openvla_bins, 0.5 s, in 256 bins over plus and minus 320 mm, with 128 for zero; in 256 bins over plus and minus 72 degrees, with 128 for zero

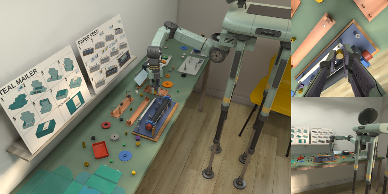R 58 -42 1588, 4 86 51, 95 -20 26, 15. Base. Camera 1826, 0 -80 -61

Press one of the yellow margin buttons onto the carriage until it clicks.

128 134 130 128 128 127 0 128 128 128
